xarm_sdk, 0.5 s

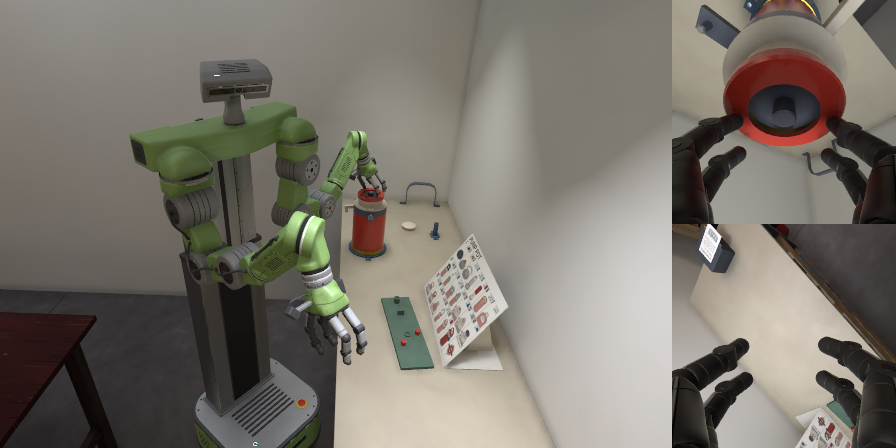R 640 -226 426, 41 -1 -91, -91 7 -40, 64, tips 19 -40 146, 18 40 146, -18 40 146, -18 -40 146. L 52 672 303, 10 41 -91, -97 24 0, 77, tips 18 47 147, 18 -46 145, -18 -46 147, -18 46 147. Base. Camera 1053 -722 1086, -57 66 -49, 75 67 2
right.set_servo_cartesian([639.7, -225.6, 426.0, -156.1, 0.9, -93.9])
right.set_gripper_position(431)
right.move_thumb(19.0, -39.8, 146.5)
right.move_index(18.4, 40.1, 146.2)
right.move_middle(-18.4, 39.8, 146.2)
right.move_ring(-18.4, -40.1, 146.2)
left.set_servo_cartesian([51.5, 672.1, 302.6, 179.9, 25.1, -104.0])
left.set_gripper_position(516)
left.move_thumb(17.9, 46.8, 146.7)
left.move_index(18.4, -45.8, 145.3)
left.move_middle(-18.4, -45.9, 146.6)
left.move_ring(-18.4, 46.1, 146.6)
base.move(0.0, 0.0, 0.0)

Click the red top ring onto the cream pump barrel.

right.set_servo_cartesian([639.7, -224.0, 426.5, -156.1, 0.8, -93.9])
right.set_gripper_position(433)
right.move_thumb(19.0, -40.0, 146.5)
right.move_index(18.4, 39.9, 146.2)
right.move_middle(-18.4, 40.0, 146.2)
right.move_ring(-18.4, -41.2, 146.2)
left.set_servo_cartesian([51.6, 672.4, 299.2, 179.8, 24.5, -104.2])
left.set_gripper_position(511)
left.move_thumb(18.7, 44.7, 146.5)
left.move_index(18.4, -46.8, 148.2)
left.move_middle(-18.4, -46.3, 146.6)
left.move_ring(-18.4, 45.4, 146.8)
base.move(0.0, -0.1, 0.0)
